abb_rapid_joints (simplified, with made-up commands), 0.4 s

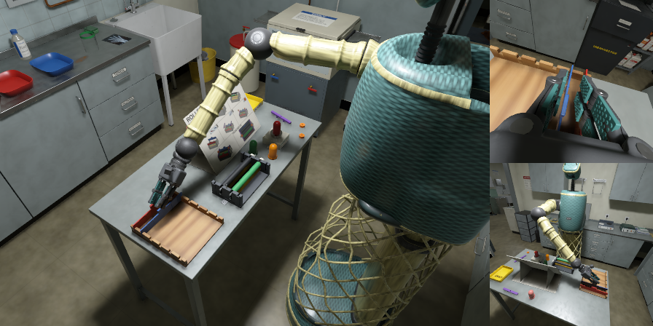R joints 93 -1 47 77 50 -10 50, 771 346 111, 13 81 -57, 99 -16 0, 23. Torso joints 844. Base. Camera 134 951 1105, 30 -65 -70, -91 -42 0
MoveAbsJ [93.3,-1.4,47.3,77.2,49.6,-9.6,50.5], v10, fine, tool0;
g_MoveTo 23.2;
Set_torso [844.4];
Set_base [0.0,0.0,0.0];

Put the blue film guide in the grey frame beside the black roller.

MoveAbsJ [90.2,-1.7,47.4,74.9,48.8,-9.8,49.1], v100, fine, tool0;
